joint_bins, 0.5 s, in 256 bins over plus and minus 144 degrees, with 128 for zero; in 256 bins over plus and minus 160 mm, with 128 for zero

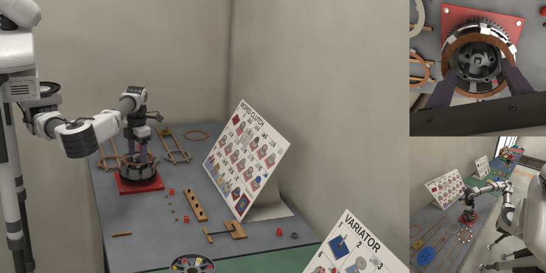R joints 80 98 -79 139 -77 91 38, 546 -51 107, 0 0 -100, 37 -93 0, 68. Torso joints 640. Base. Camera 270 -1681 903, 28 87 -40, 95 -30 3

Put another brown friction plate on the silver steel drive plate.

128 128 127 129 127 127 128 165 128 128 128 128
